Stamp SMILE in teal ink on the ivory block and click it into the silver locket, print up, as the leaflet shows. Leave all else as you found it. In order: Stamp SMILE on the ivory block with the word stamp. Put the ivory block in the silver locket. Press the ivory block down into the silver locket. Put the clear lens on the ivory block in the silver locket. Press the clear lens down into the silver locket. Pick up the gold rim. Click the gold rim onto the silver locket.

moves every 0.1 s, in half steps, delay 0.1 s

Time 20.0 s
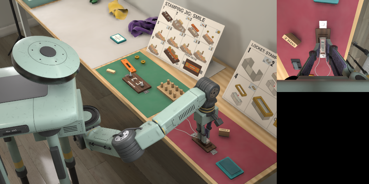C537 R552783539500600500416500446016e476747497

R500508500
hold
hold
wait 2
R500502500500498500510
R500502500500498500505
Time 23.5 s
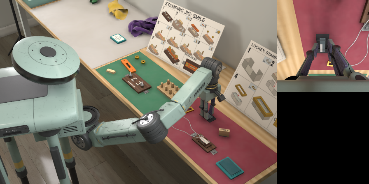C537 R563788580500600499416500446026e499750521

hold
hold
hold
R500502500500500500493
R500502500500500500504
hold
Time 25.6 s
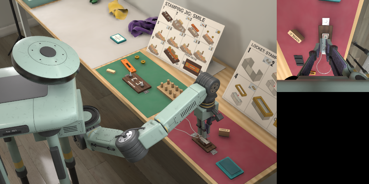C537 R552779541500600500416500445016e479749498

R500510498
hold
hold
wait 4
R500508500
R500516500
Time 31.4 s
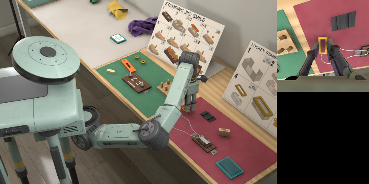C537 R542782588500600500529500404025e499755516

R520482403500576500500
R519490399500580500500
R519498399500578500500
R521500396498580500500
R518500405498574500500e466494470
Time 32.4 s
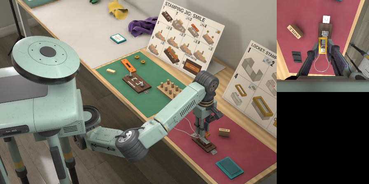C537 R551777542500600501419500442025e479749498

R501508496
hold
hold
hold
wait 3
R502510498
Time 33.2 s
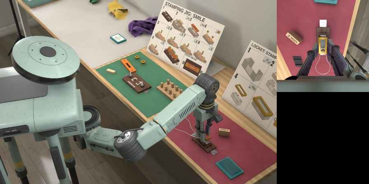C537 R552779540500600500416500446025e478749498

R503522496
R501524496
R500520498
R500516500
R502514500
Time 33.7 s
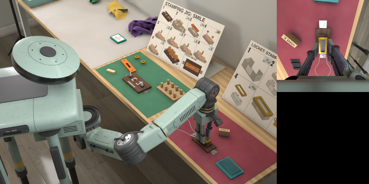C537 R552783539500600500416500446025e478751496

R500508500502498502500
hold
R500502498500500500500
hold
hold
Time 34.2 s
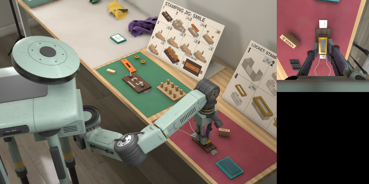C537 R552784539500600500416500446025e478752496

R500508500
R500514500
R502520500
R502524500
hold
hold
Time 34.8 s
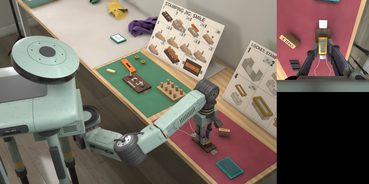C537 R552785539501600500416500446025e478752496

hold
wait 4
R502510500
R502504500
R500500500
R500496500
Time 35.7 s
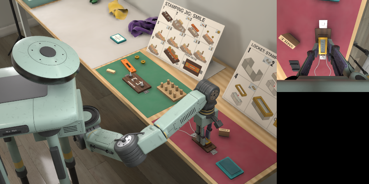C537 R552785539500600500416500446025e478752496

hold
hold
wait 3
R502500498
R502502498500500500510
R500504500500500500506
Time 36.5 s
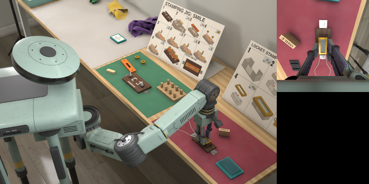C537 R552785539500600500416500446025e478752496

hold
R500500500
R500498500500500500529
R500488500
R500476500
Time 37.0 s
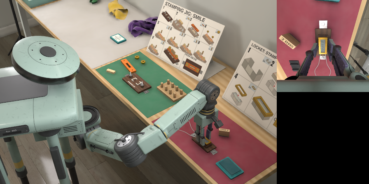C537 R552785539500600500416500446031e478752496

R500456500
R500440500
R500428500
R500426500
R500438500
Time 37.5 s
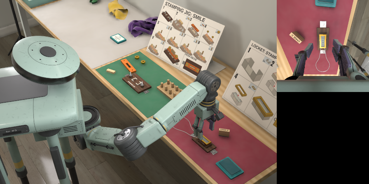C537 R552772539500600500416500446060e479746500

R500450502
R500464500
R500478500
hold
hold
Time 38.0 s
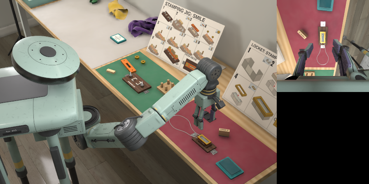C537 R552760539500600500416500446060e479741505

hold
hold
hold
R500500500
hold
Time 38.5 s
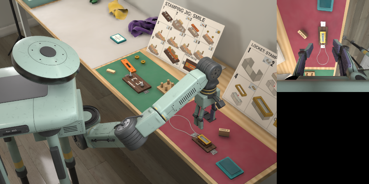C537 R552760539500600500416500446060e479741505

hold
hold
hold
hold
hold
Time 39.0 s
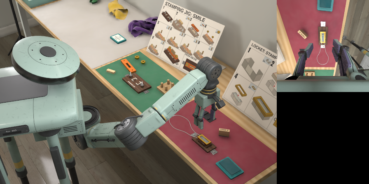C537 R552760539500600500416500446060e479741505

done
